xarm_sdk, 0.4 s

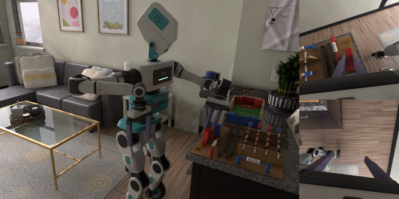R 287 -389 78, 0 0 -100, 0 -100 0, 128. L 515 -57 90, -1 -53 -85, -100 3 0, 27. Base. Camera 955 -1165 655, -58 74 -34, 78 62 2
right.set_servo_cartesian([287.2, -389.0, 77.6, 180.0, 0.0, 0.0])
right.set_gripper_position(850)
left.set_servo_cartesian([515.1, -57.0, 89.7, -179.9, -32.2, -91.7])
left.set_gripper_position(182)
base.move(0.0, 0.0, 0.0)

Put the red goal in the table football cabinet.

left.set_servo_cartesian([515.4, -52.8, 161.1, -180.0, -32.1, -91.1])
left.set_gripper_position(0)
